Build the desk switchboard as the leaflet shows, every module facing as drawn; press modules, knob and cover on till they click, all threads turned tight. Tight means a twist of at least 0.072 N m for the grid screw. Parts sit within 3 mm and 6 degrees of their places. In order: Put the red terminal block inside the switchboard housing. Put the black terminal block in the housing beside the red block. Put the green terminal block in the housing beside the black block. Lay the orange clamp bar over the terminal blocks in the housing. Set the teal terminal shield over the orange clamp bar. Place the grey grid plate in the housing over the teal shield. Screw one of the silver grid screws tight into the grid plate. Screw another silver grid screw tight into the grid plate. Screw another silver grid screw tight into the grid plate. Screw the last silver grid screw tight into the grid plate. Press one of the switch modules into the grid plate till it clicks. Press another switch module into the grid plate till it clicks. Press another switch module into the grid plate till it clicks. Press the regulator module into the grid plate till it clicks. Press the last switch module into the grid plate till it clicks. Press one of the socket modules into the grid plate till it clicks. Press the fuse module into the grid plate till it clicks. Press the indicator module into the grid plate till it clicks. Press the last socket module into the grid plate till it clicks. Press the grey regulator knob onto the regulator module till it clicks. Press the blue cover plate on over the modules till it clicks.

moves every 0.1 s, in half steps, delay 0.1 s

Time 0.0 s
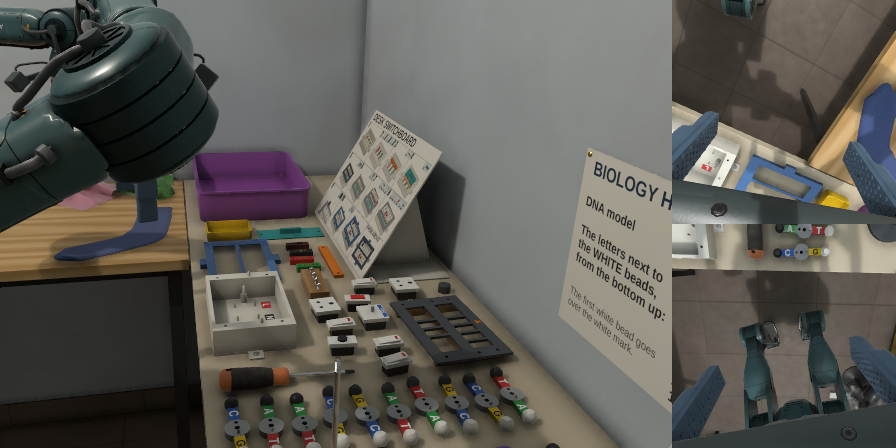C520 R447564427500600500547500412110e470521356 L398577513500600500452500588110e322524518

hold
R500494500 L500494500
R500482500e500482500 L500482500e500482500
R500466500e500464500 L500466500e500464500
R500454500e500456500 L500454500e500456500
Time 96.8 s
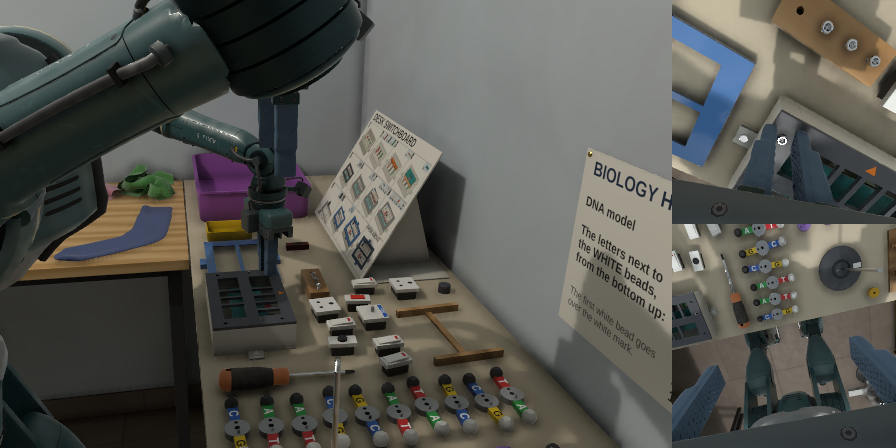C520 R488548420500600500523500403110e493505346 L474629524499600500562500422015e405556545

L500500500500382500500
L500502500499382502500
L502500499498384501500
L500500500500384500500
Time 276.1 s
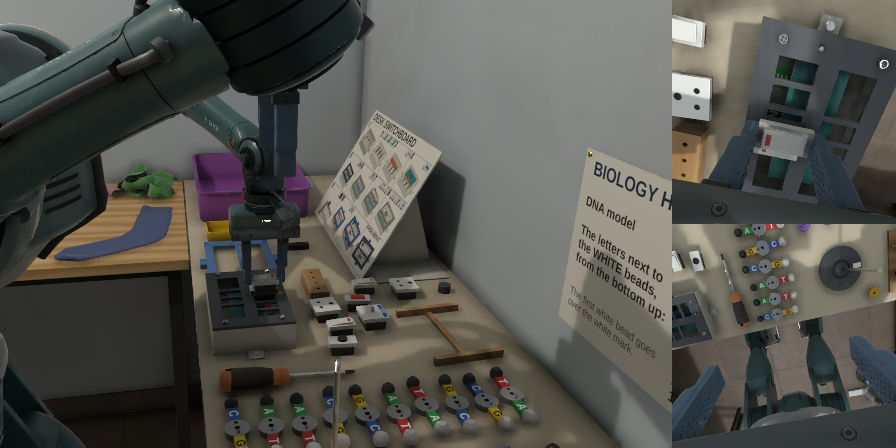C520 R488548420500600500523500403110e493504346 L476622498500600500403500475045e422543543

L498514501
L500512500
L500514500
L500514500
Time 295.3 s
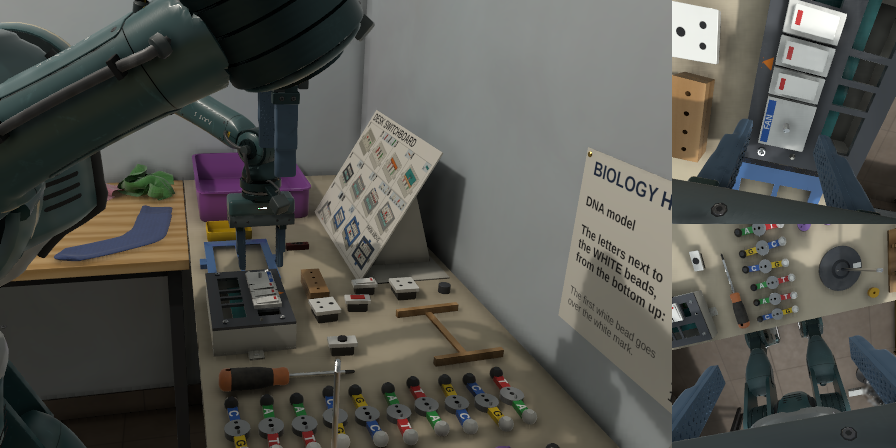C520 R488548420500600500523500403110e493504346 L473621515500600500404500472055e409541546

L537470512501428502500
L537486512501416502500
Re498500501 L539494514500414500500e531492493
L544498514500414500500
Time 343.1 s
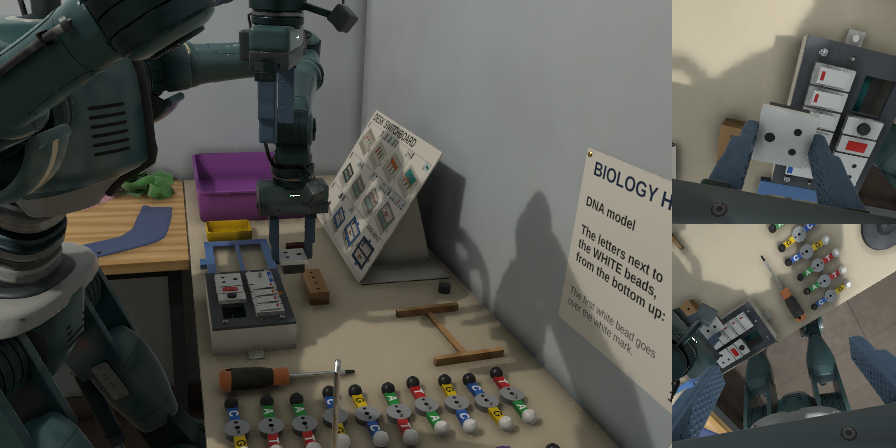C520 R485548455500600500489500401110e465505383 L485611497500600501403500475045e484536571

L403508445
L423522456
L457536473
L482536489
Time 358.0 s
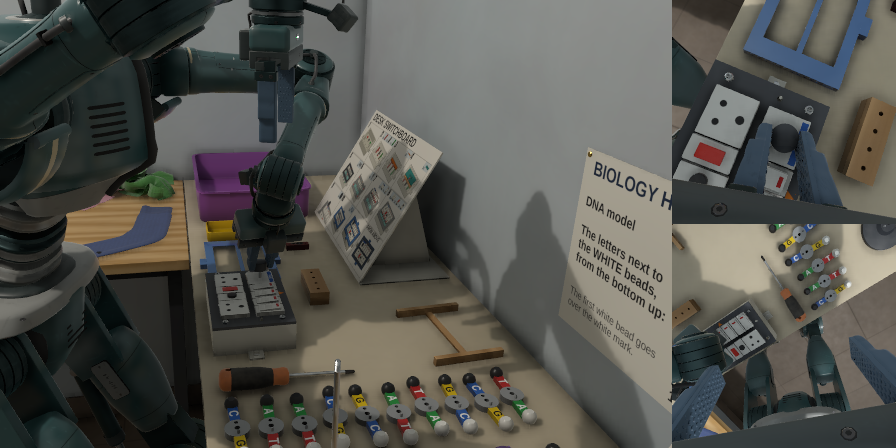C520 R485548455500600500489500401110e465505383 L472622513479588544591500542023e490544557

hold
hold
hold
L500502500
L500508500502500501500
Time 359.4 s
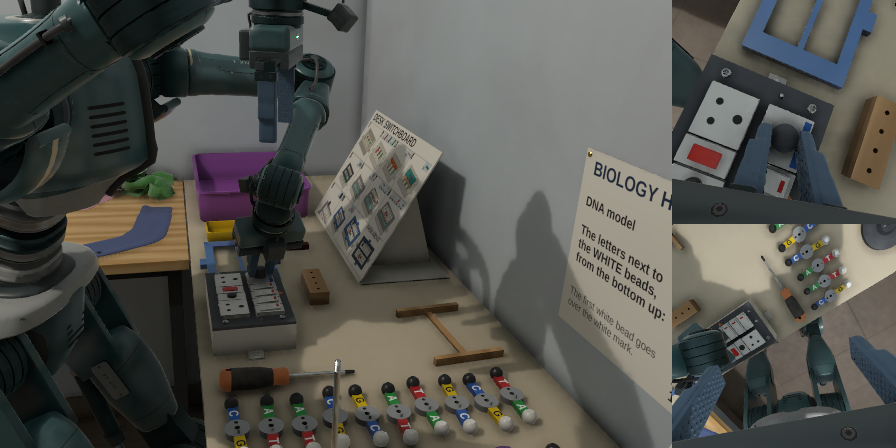C520 R485548455500600500489500401110e465505383 L472625513480587545591500542023e491546556

L500512500
L500516500
L500520500
L500522500496500499500
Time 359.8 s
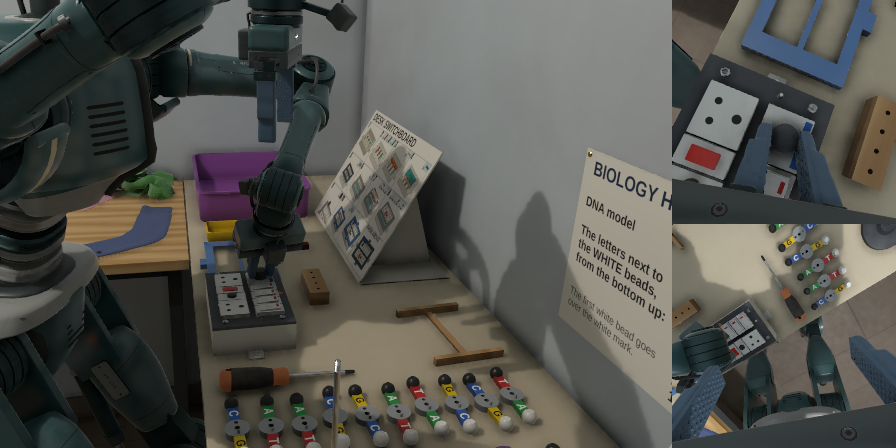C520 R485548455500600500489500401110e465504383 L472625513479586546591500542023e491546555

L500524500
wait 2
L500516500
L500508500
L500500500
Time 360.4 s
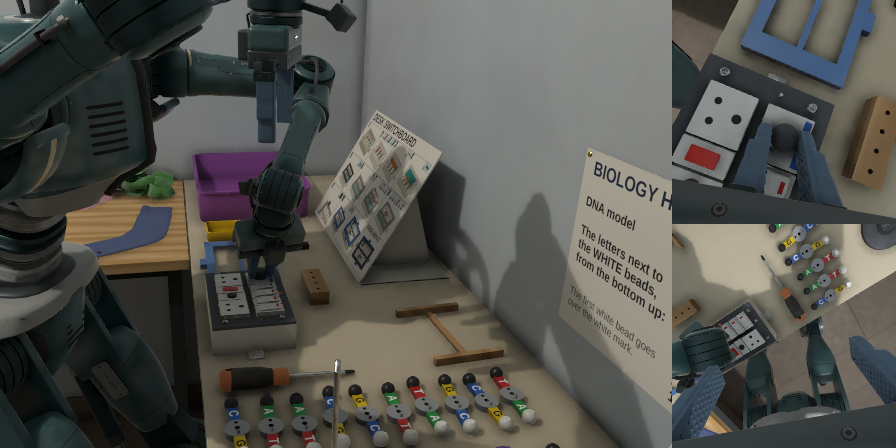C520 R485548455500600500489500401110e465505383 L472626513480586546591499541023e491546555

L500496500
L500494500
hold
hold
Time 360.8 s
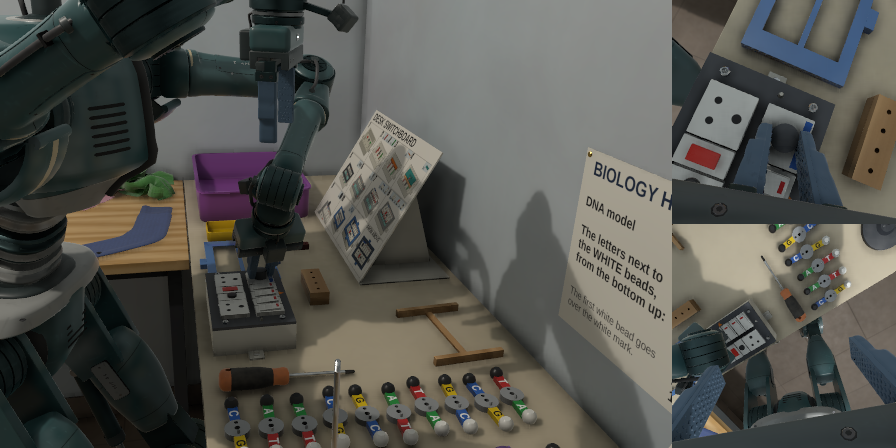C520 R485548455500600500489500401110e465505383 L472626513480588544591500542023e490546556

L500494500501500502512
hold
hold
hold
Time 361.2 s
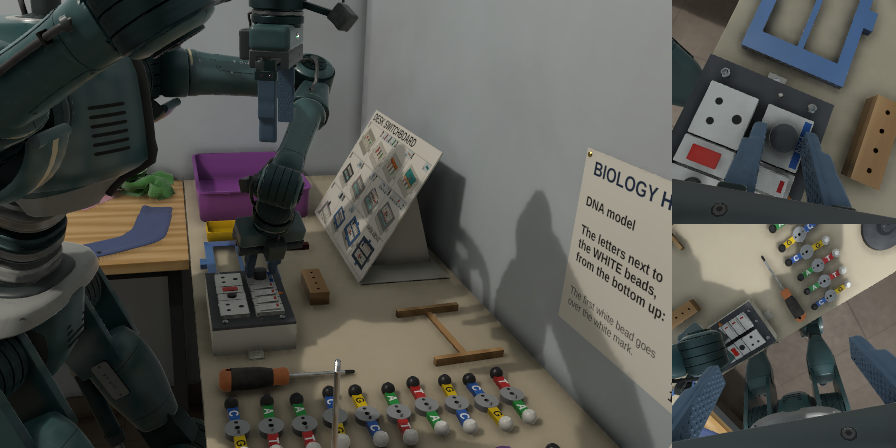C520 R485547455500600500489500401110e465504383 L472625513480587544591500542035e490546557

L500486500
L500460500
L500442500
L498440501502500499500
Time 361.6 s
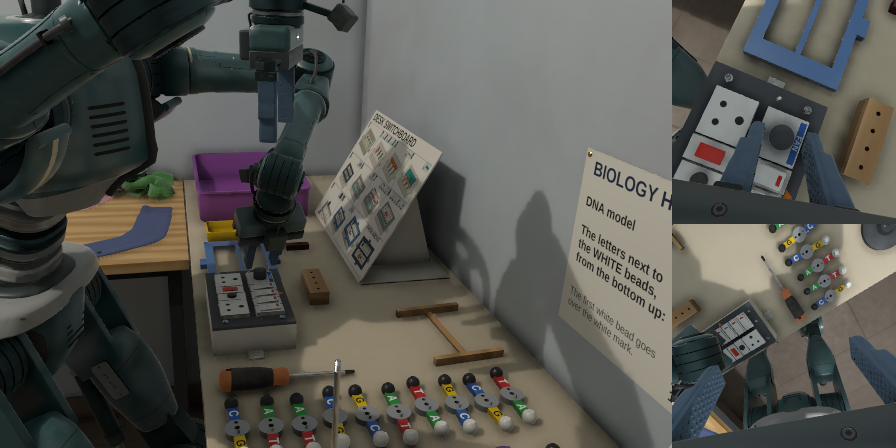C520 R485548455500600500489500401110e465505383 L472619513479587544591501542035e490543557

L498456501
L500480500
hold
hold
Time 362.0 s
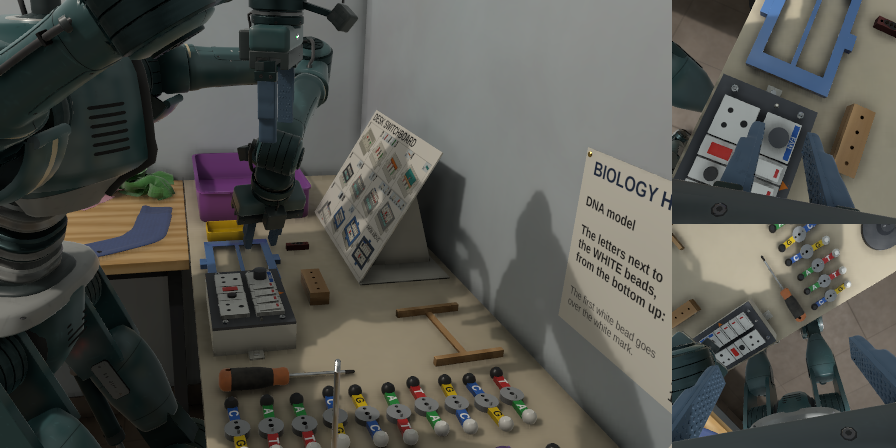C520 R485548455500600500489500401110e465505383 L472611512480587544591500542035e490538559

hold
B498499504
B493495516
B486491533
B479487548
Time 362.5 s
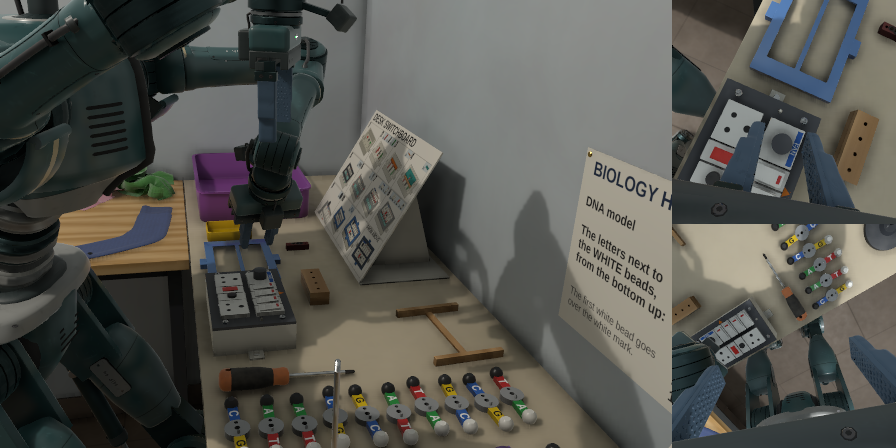C520 R484548457500600500493500400110e466505384 L469611514478587544589500545035e487538560

L498500501 B474484558
B472482564
B473482564
B475483559
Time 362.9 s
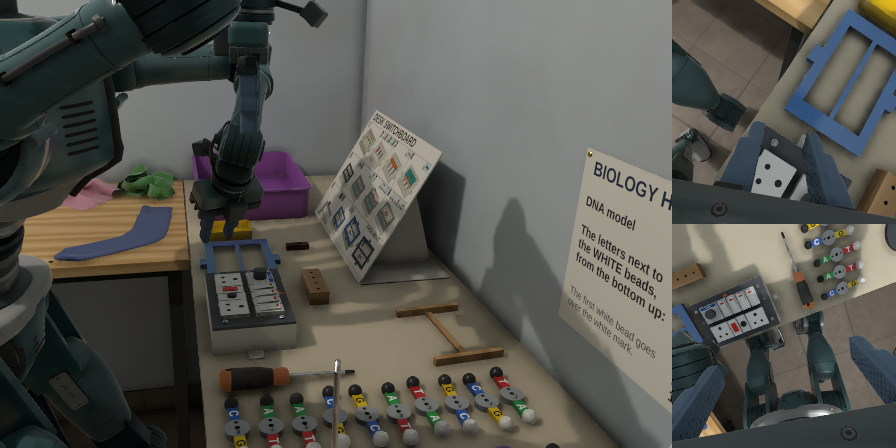C520 R474548466500600500511500401110e469505391 L449611519471587539580500560035e460538568

B479487549
B485491535
B493495517
hold
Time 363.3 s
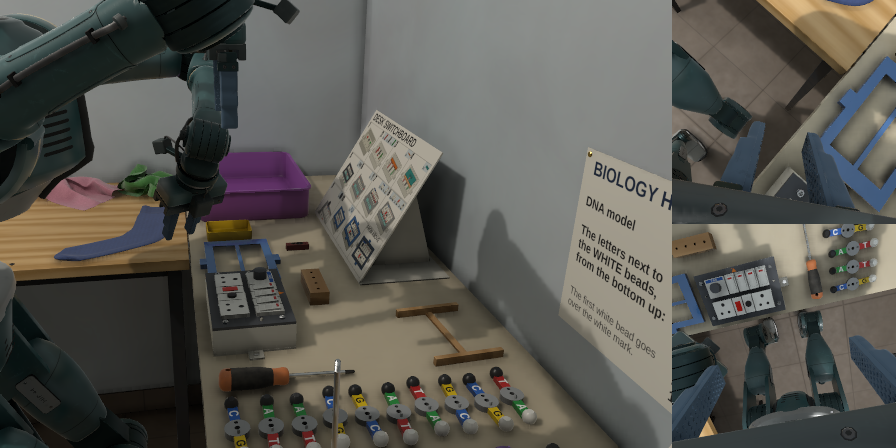C520 R466547471500600500524500403110e472504397 L434611521466587535571500570035e436538571

hold
hold
hold
hold
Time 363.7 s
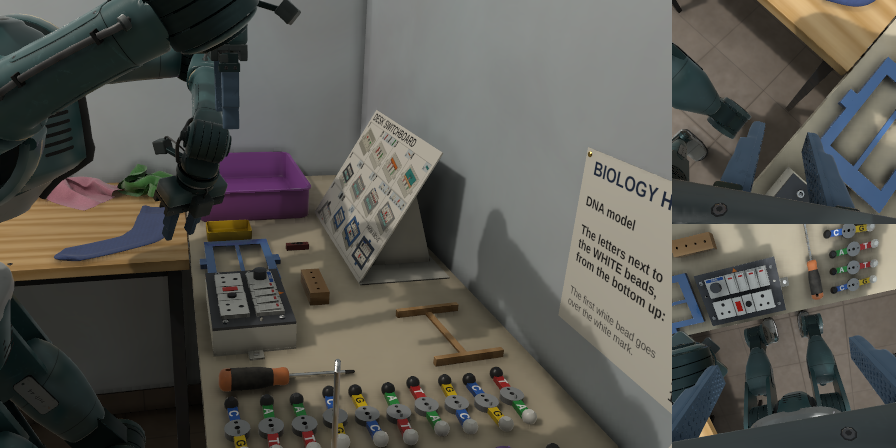C520 R466548471500600500524500403110e472505397 L435611521466587535571500570035e435538570

hold
L499502517498484492508
L498502536495468483500
L499502554490450474500
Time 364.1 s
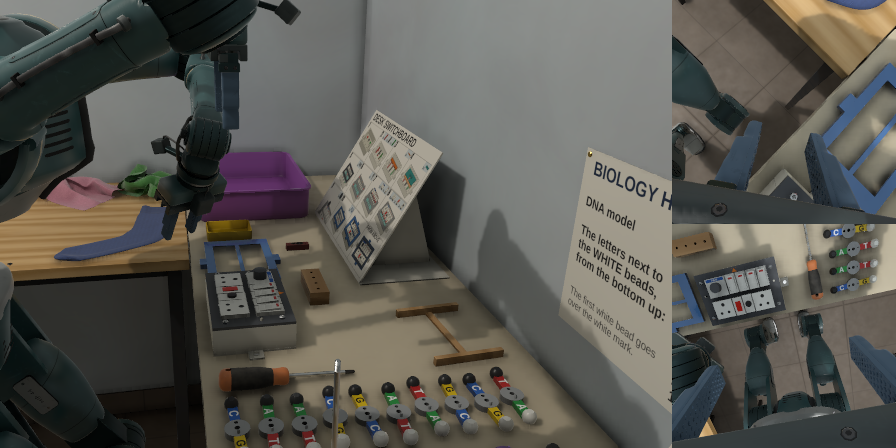C520 R466548471500600500524500403110e472505397 L434611524466589531565498576043e433538573

L499504569489436468500
L499504577488430466500
L501506577489428463500
L505514567489428463500
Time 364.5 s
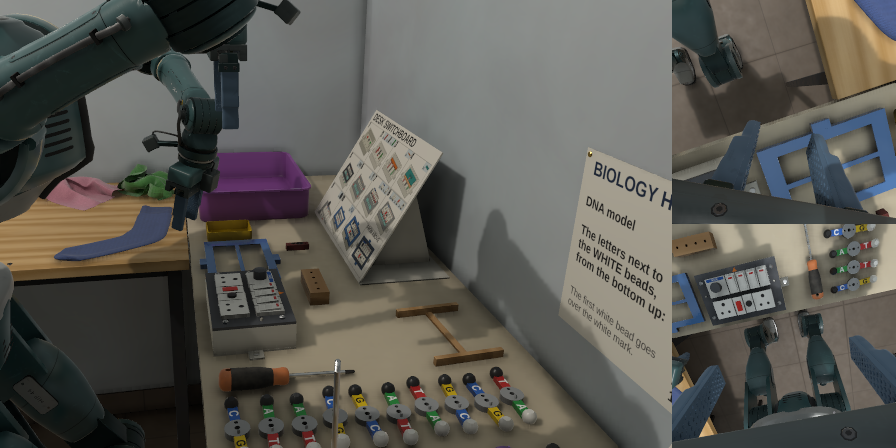C520 R466548471500600500524500403110e472505397 L434612540480597511520494598043e408538591

L505524559490432465500
L504540549493454477500
L502556537497476488500
L502560522
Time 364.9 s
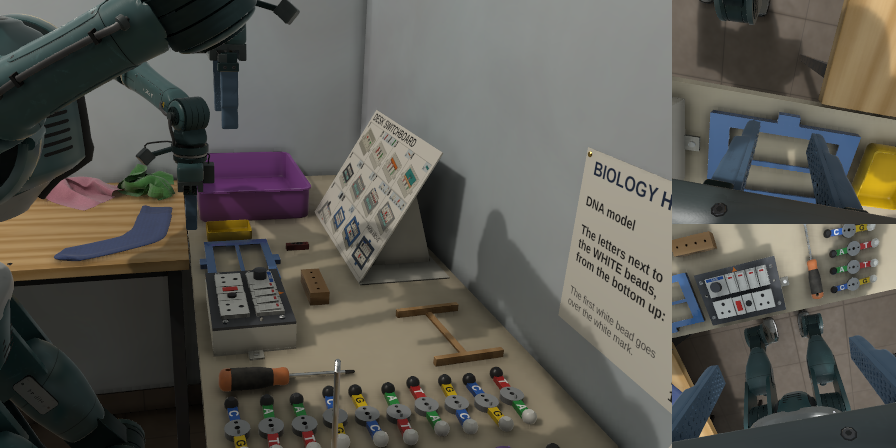C520 R466548471500600500524500403110e472505397 L434619552499600500477499597043e381542598

L501552510499498498500
L499530502
hold
hold
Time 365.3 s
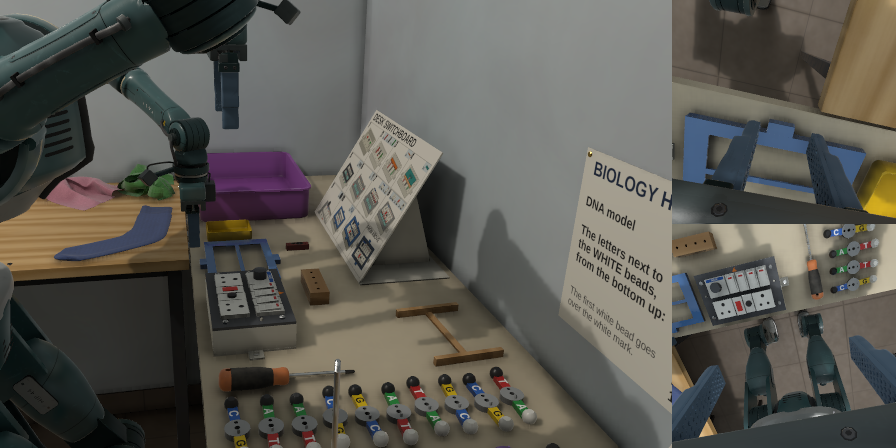C520 R466548471500600500524500403110e472505397 L434628554500600500475500597043e380544598

hold
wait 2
L509516504e516496499
L518534505
L516544504
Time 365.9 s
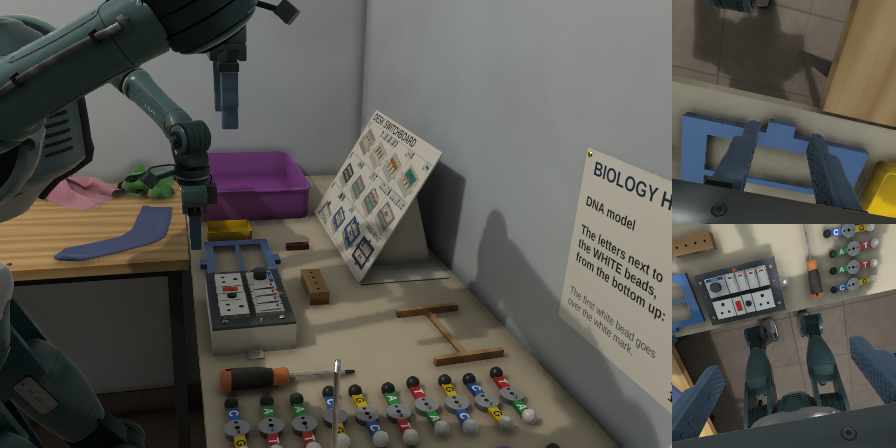C520 R466548471500600500524500403110e472505397 L436631555500600500475500597043e382544598

L507548502
L502542501
L502532499
L502518499
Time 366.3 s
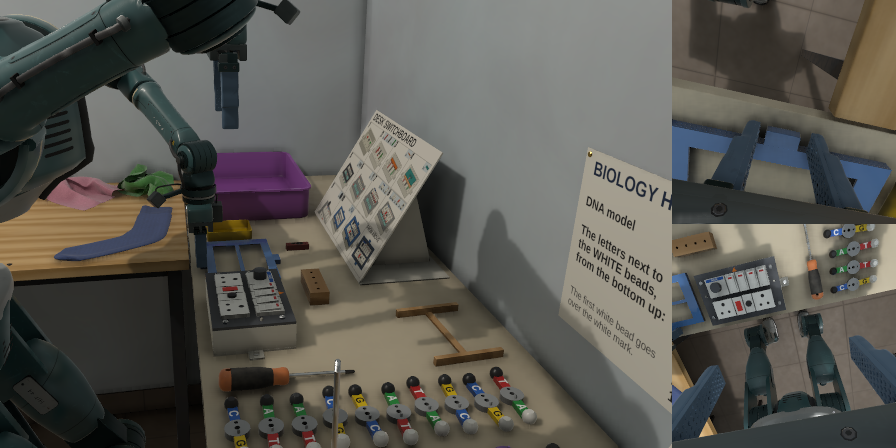C520 R466548471500600500524500403110e472505397 L437640555500600500475500597043e388547597

hold
hold
hold
L500500500500498500475
hold
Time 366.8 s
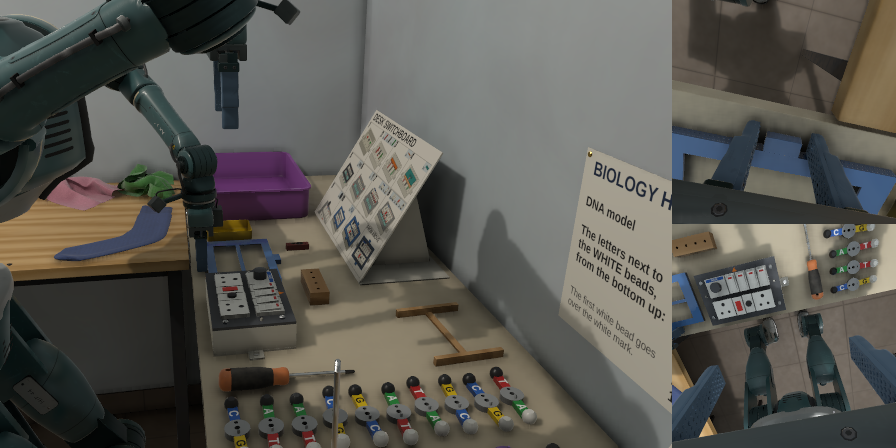C520 R466548471500600500524500403110e472505397 L437642555500600500475500597043e389547597

hold
hold
hold
hold
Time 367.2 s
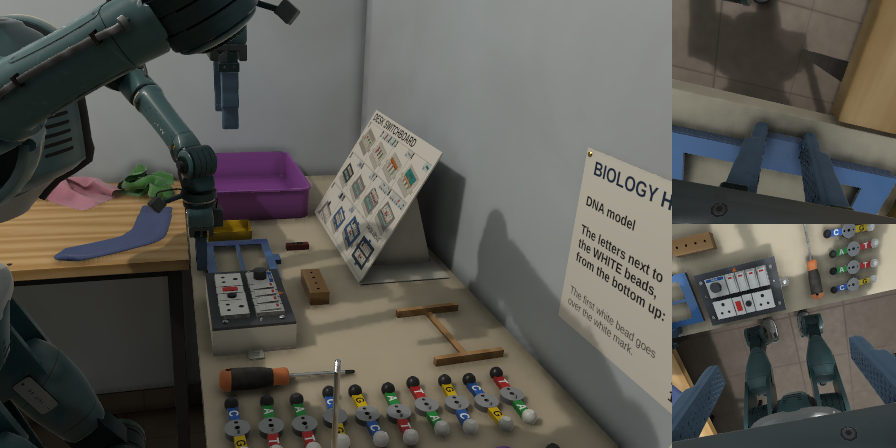C520 R466548471500600500524500403110e472505397 L437642555500600500474500597029e389547597

R501506489500502500500 L500486500
R502518470500506500500 L499460498
R505534444500512500500 L501432489
R510550418500518500500 L503410474
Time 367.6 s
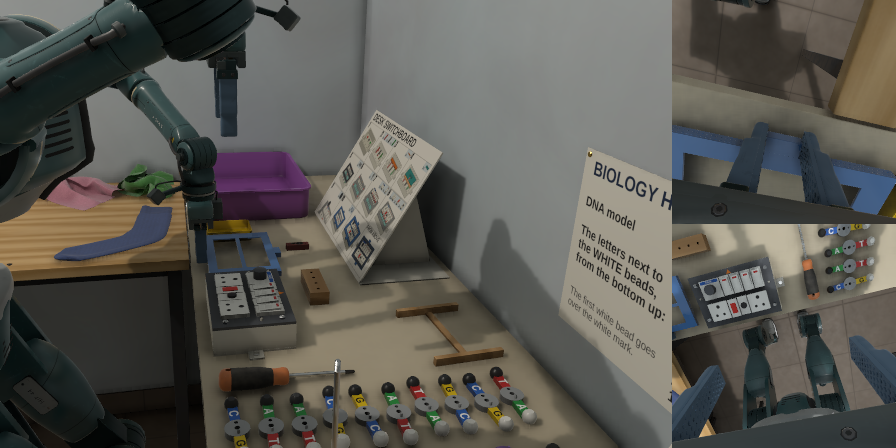C520 R466550467500600500521500402110e472506394 L437636555500600500474500597029e387546597

R511558403500522500500e479538400 L508406454
R510562397500522500500e468540397 L512416432
R510562397500522500500 L514436413500502500500
R510562397500522500500 L516458397e602484471
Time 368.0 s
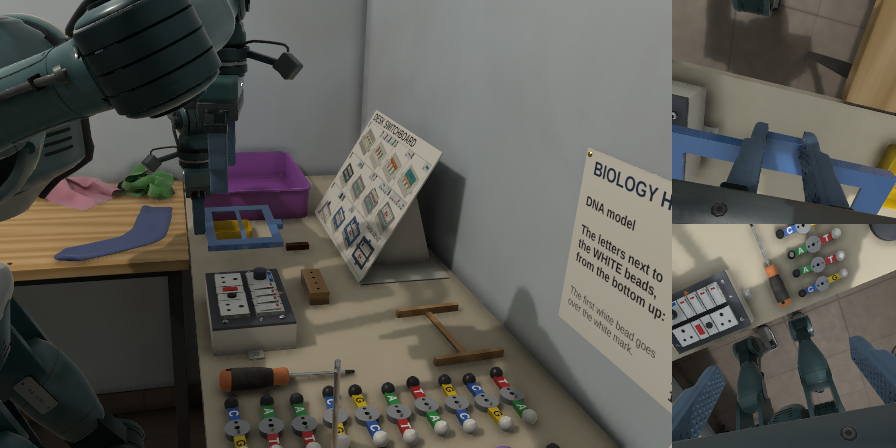C520 R469564445500600501505501400110e468514373 L440616543500600500474500597029e389541597

R510562397498522501500 L518478391e614488461
R510562397498522501500 L520492388498500501500e617498445
R510562397498522501500 L520498388e614500434
R510562399500524500500 L519500386498500499500
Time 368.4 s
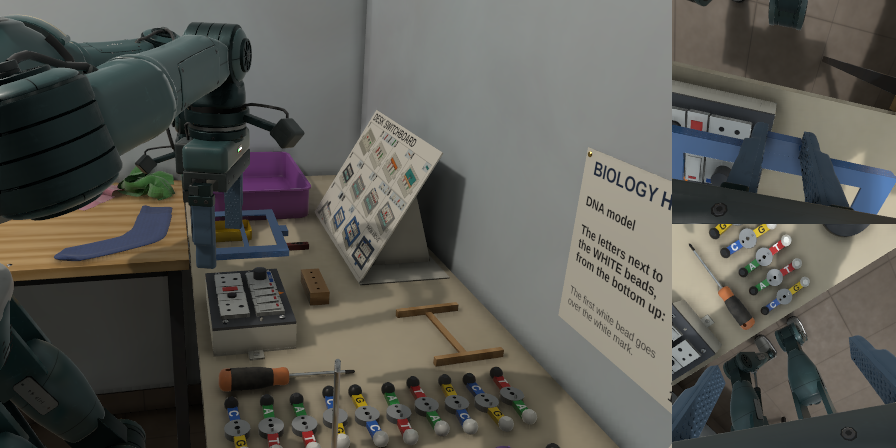C520 R471577422500600500488500401110e455527352 L445612518500600499475501597029e414539588

R510562399500524500500 L517510395
R510562397498522501500 L516524410
R510560399498522499500 L513534436498500499500
R510558404499522498500 L506544465
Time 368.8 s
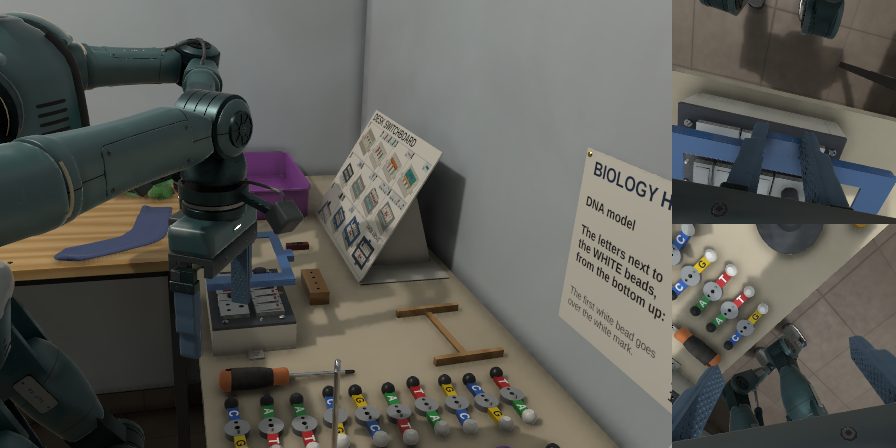C520 R474592400499600500471500404110e435537338 L449616496500600499475501597029e435542571

R508548419500518500500e432524482 L502538487
R505534444498512501500e460518491 Le501506498
R504518470 L501502502
R502506487499502498500
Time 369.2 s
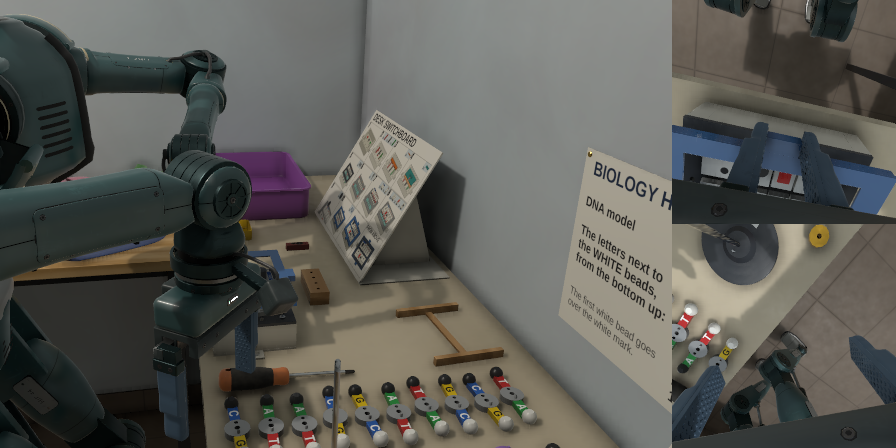C520 R475601384500600500460500409110e421543333 L449622493501600498475502597029e438547566

hold
hold
hold
hold
L502512501502500499500
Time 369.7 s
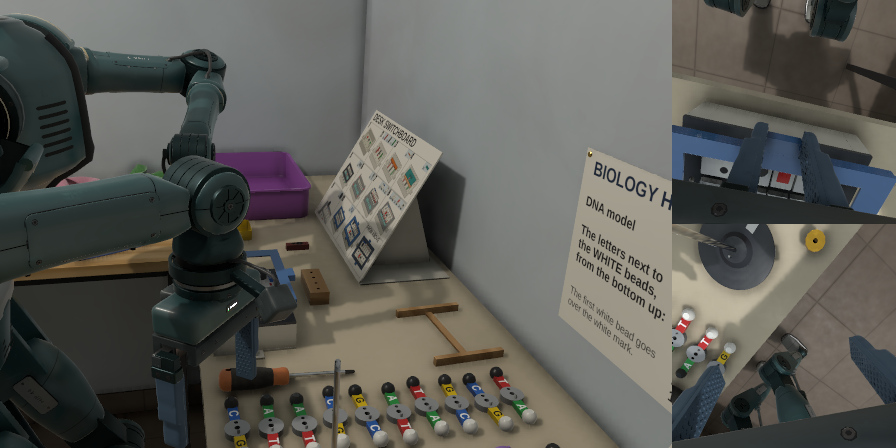C520 R475601383500600500459500409110e419543333 L449622493500600498475502597029e438546566

L504524501
L504528499
L502524499501498498500
L500514500
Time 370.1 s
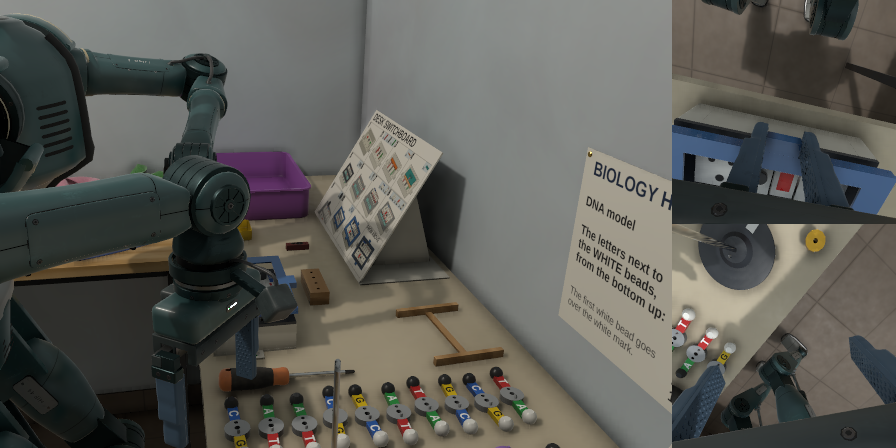C520 R475601383500600500459500409110e419543333 L450626493500600499475501597029e439549565

L500504500500500500500
hold
hold
L501502502
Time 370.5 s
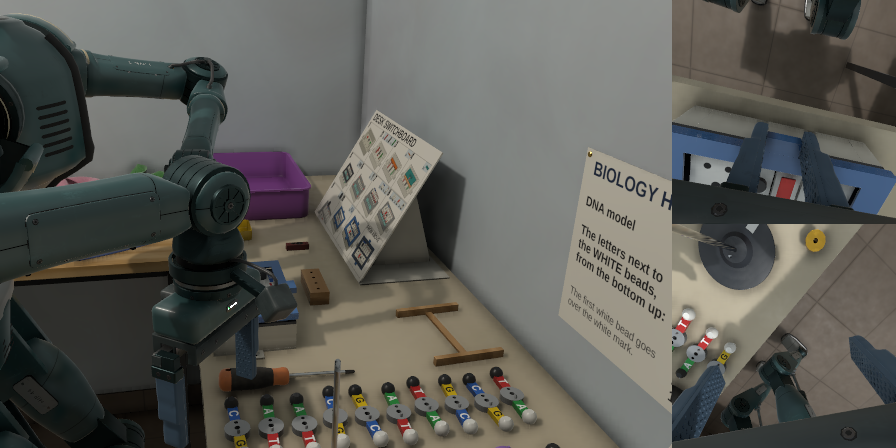C520 R475601383500600500459500409110e419543333 L450628493501600499474501597029e439550565

L499504502499500498500
L499506502
L500508500
hold
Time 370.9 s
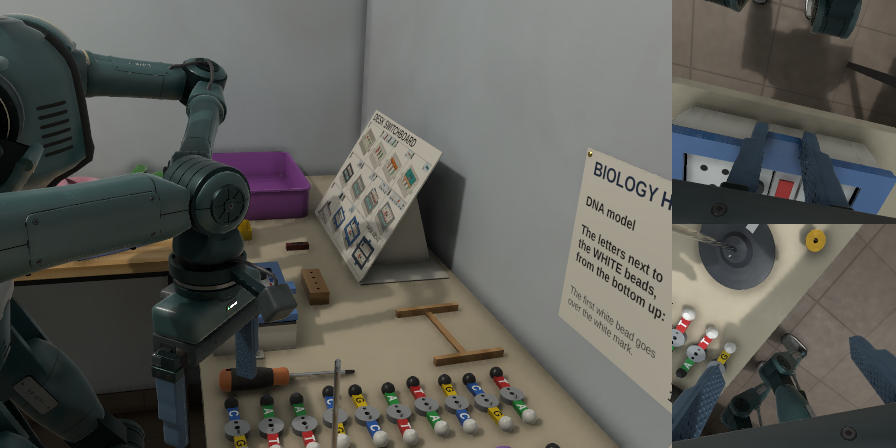C520 R475601383500600500459500409110e419543333 L449629494501600499474501597029e438550565

hold
L500500500
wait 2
L500500500500500500540
L500498500500500500540
L500498500500500500540
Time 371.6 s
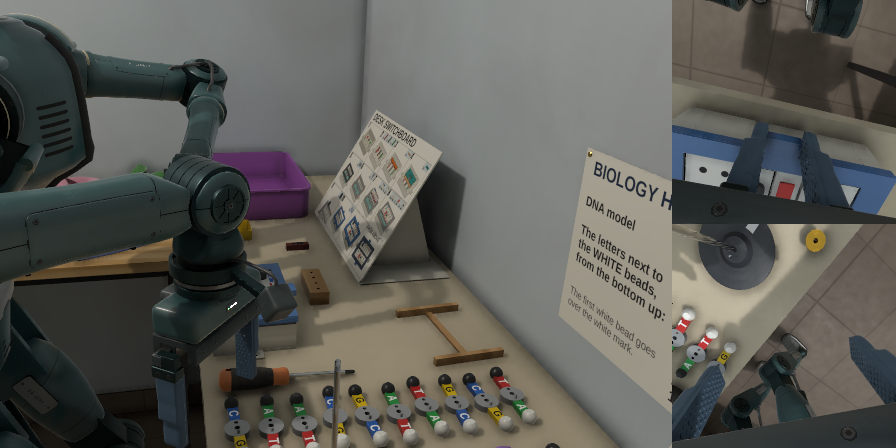C520 R475601383500600500459500409110e419543333 L450630494501600499474501597032e438551565

L500494500500500500540
L500474500500500500540
L502454501500496500540
L512462505502470499540
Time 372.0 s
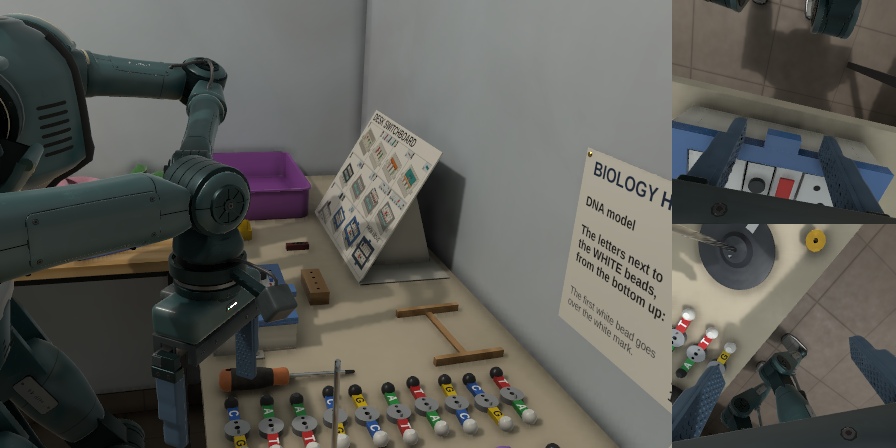C520 R475601383500600500459500409110e419543333 L450627494501600499474502597068e438549565

L522480504500444500500
L531494506500428500500
L536498508500422500500
L536500508498420501500e499506498
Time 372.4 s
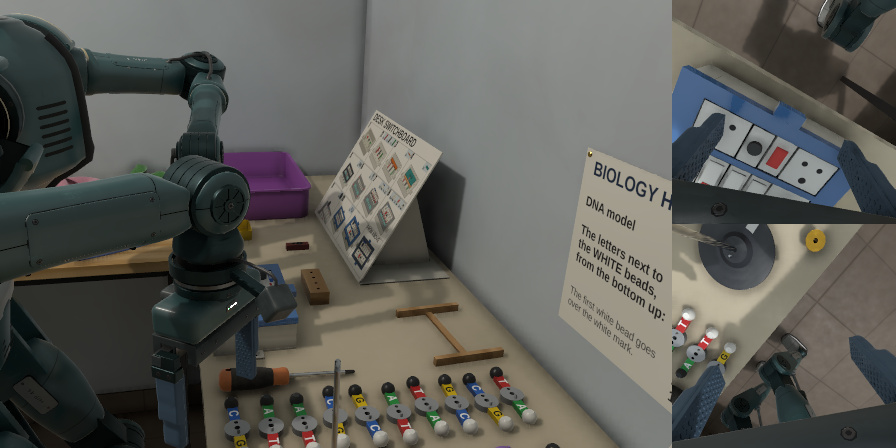C520 R475601383500600500459500409110e419543333 L454621495502600500441501581104e438548566

L536500508498420501500e499506498
L535498506499420498500e501504498
L533500507499420498500
L533500507500422500500
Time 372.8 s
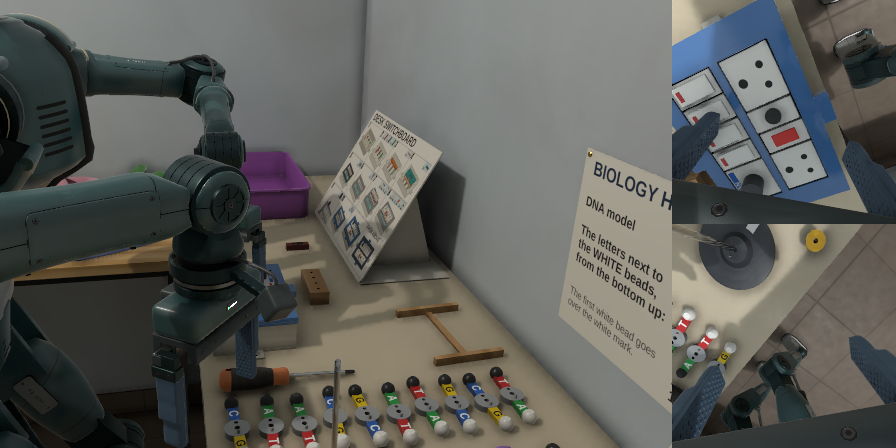C520 R475601383500600500459500409110e419543333 L462621497501600500405501532108e438549566

L531502508498426501500
L524512505498446501500
L514522504500470500500
L506516500
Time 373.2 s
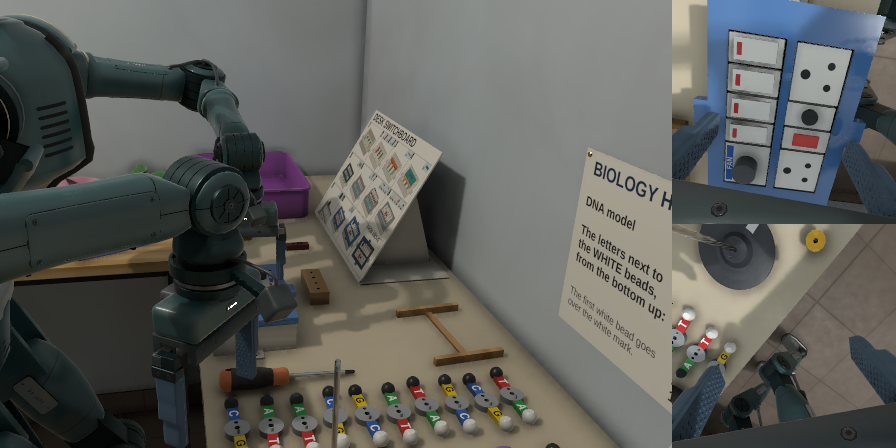C520 R475601383500600500459500409110e419543333 L468622499501600500402501479108e438552566

L502506499499498498500
L500500500
hold
hold
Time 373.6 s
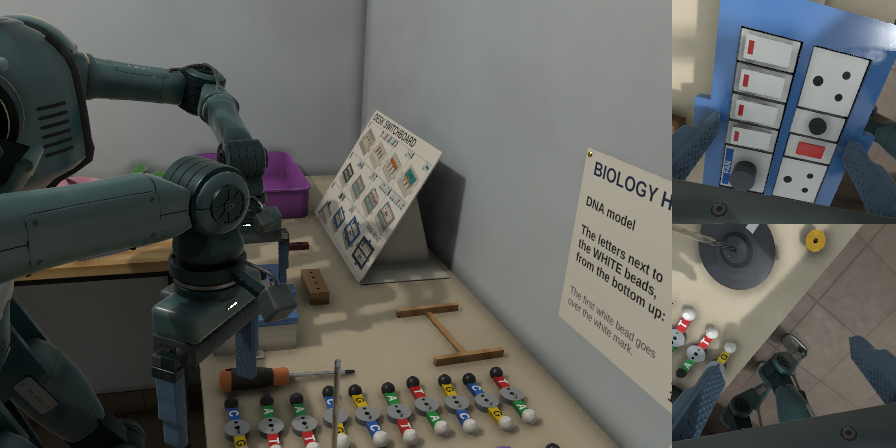C520 R475601383500600500459500409110e419543333 L469624499501600500403501474108e438553565

L500506500501500502500
L499514502501500504500
L498518501
L500516500
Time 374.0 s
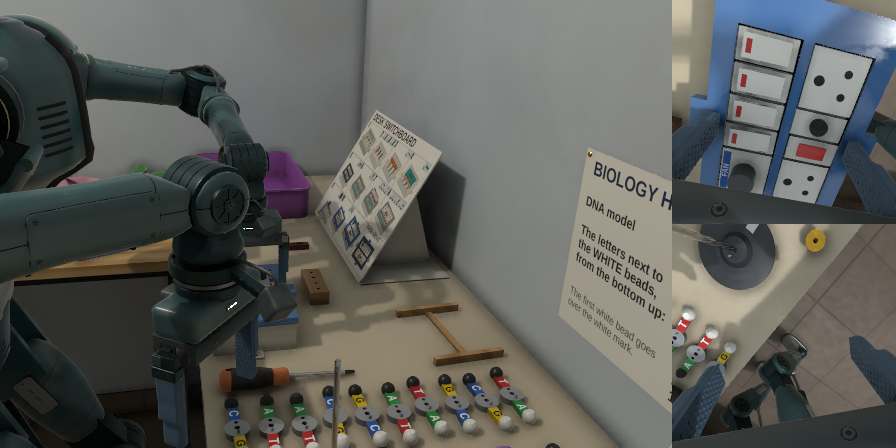C520 R475601383500600500459500409110e419543333 L469626499500600500403500474108e438554565

L500514500
L500516500
L500522500
L500528500
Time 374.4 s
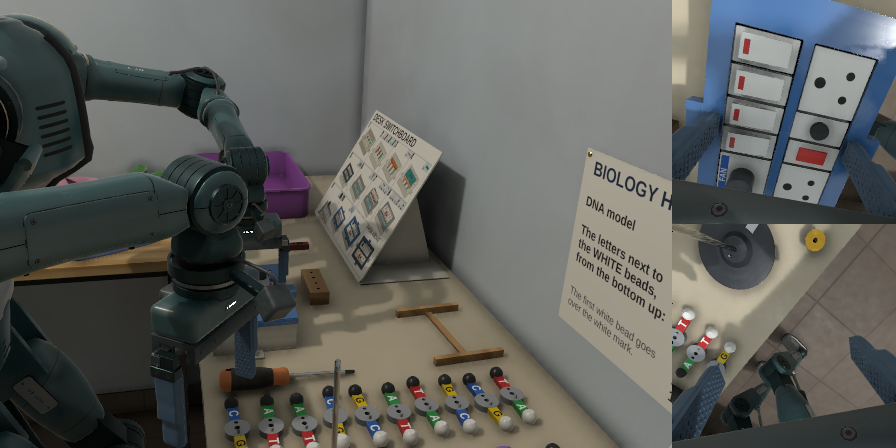C520 R475601383500600500459500409110e419543333 L469627499500600500403500474108e438555565

L500528500
hold
hold
L500502500
L499472504
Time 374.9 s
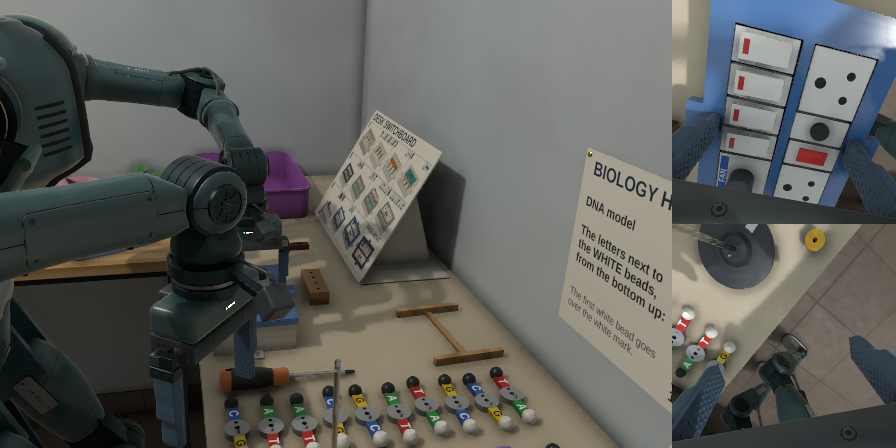C520 R475601383500600500459500409110e419543333 L469628499500600500403500474108e438555564

L496430516500500500500
L490404532
L484418561
L478442590
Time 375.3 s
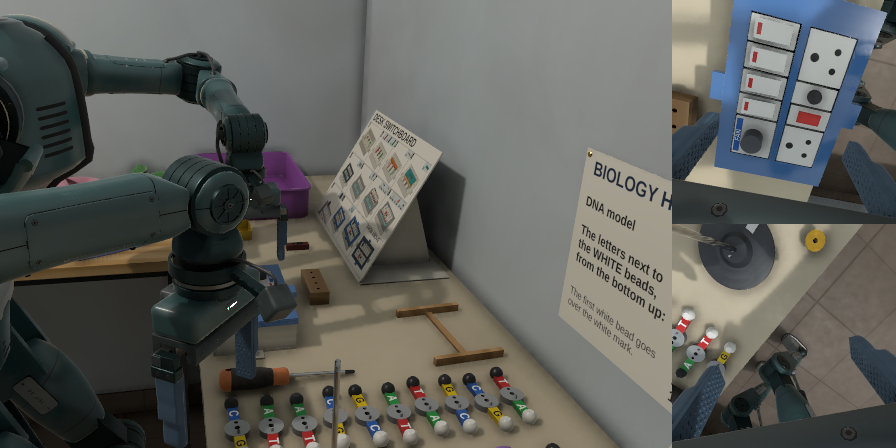C520 R475601383500600500459500409110e419543333 L468612504500600500403500475108e436548569

L475456601
L476464598e425472563
R500500500 L481474578
L486482554
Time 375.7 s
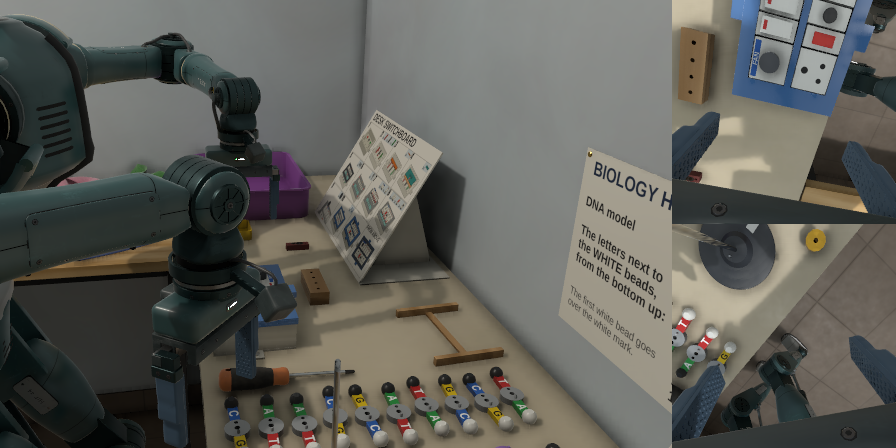C520 R475601383500600500459500409110e419543333 L462603525500600500403500474108e420542584

L493492527
L498498509
hold
hold
